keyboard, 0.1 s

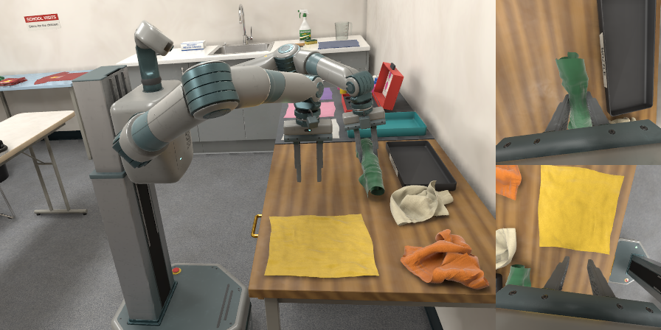R 128 540 1054, 0 100 0, -99 0 13, 45. L 358 599 1274, 14 99 -2, 98 -14 -14, 37. Base. Camera 1497, -4 42 91, 100 9 0

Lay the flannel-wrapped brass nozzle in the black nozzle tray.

L> x9 B 5 0 0.0
